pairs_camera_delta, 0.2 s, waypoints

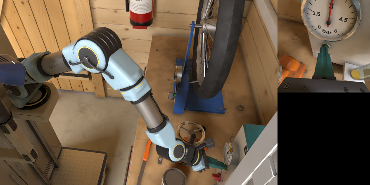R 291 259 825, 80 37 48, 6 74 -67, 0. Camera 1715, -1 -67 -74

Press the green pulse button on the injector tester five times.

position x=-7 y=-1 z=+1 rotation rx=-0.1 ry=+0.1 rz=-0.1
